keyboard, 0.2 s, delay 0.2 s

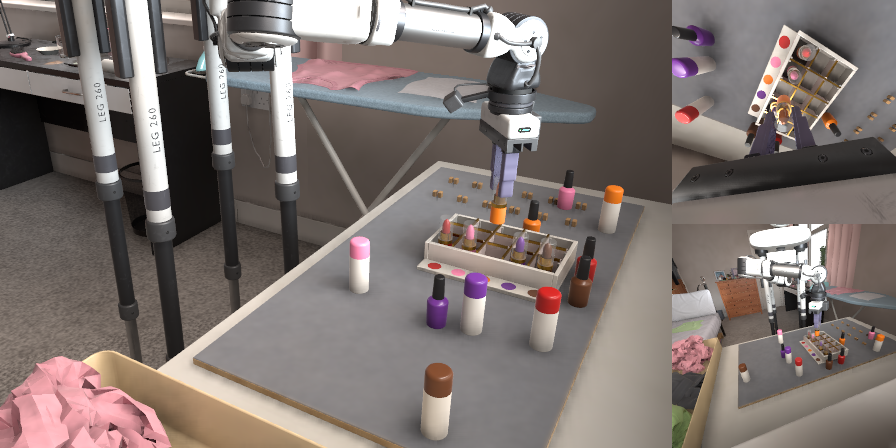R 258 372 922, 1 100 0, -15 0 99, 23. Base. Camera 540, 0 43 90, 100 0 0

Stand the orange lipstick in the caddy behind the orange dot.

> f19 i1 e1 x5
